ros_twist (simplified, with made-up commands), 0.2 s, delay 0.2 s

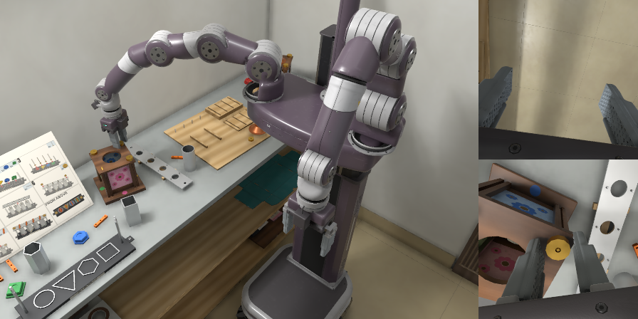R 341 -640 163, -1 0 -100, -95 -30 1, 33. L 389 207 332, 0 0 -100, 0 100 0, 94. Base. Camera 959 502 1108, -57 -50 -65, -66 75 -1

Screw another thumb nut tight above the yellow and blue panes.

right_twist: {linear: {x: -0.001, y: -0.002, z: -0.001}, angular: {x: -0.01, y: -0.01, z: -0.54}}
right_gripper: {position: 0.005}
left_twist: {linear: {x: 0.000, y: 0.000, z: 0.000}, angular: {x: 0.00, y: 0.00, z: 0.00}}
left_gripper: {position: 0.094}
cmd_vel: {linear: {x: 0.000, y: 0.000}, angular: {z: 0.00}}
